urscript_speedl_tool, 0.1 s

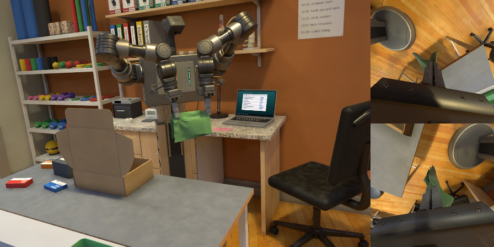R -62 294 1362, 14 99 -5, -22 8 97, 4. L 85 293 1399, -2 100 -10, 22 -9 -97, 3. Base. Camera 546, -2 24 97, 100 7 0

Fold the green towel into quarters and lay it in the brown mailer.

speedl(in_tool([0.000, 0.000, 0.000, 0.00, 0.00, 0.00]), a=5) # right
rq_move(255) # right
speedl(in_tool([0.000, 0.000, 0.000, 0.00, 0.00, 0.00]), a=5) # left
rq_move(255) # left
set_base([0.125, -0.003, -0.56])
